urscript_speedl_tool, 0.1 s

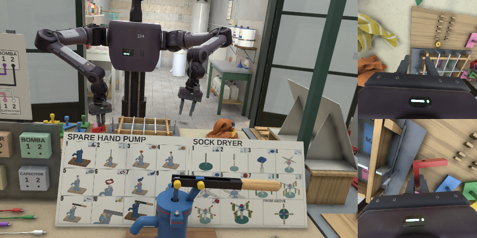R -370 596 1459, 4 100 0, -80 4 -59, 11. L 71 454 1361, -15 99 -1, -98 -15 -10, 42. Base. Camera 664, 3 34 94, 100 -8 0

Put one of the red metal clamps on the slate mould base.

speedl(in_tool([0.137, -0.089, -0.120, 0.62, 0.58, -1.17]), a=5) # right
rq_move(254) # right
speedl(in_tool([-0.093, 0.279, -0.016, -0.73, -0.03, -0.01]), a=5) # left
rq_move(157) # left
set_base([0.000, 0.000, 0.00])
